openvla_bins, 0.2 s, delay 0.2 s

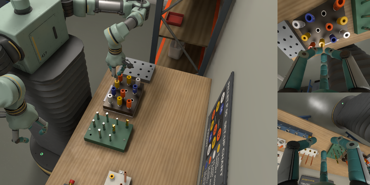R -378 141 836, -5 62 78, 41 -70 58, 45, tips 0 -31 146, 26 15 146, -26 15 146. L -112 -93 1179, -5 62 78, -17 77 -62, 8, tips 0 12 146, 10 -6 146, -10 -5 146. Base. Camera 1041, 5 -62 -78

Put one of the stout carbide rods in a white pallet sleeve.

128 129 128 128 128 128 80 128 128 128 128 128 128 128 128 128 121 162 108 129 125 125 47 128 128 128 128 128 128 128 128 128 128 128 128
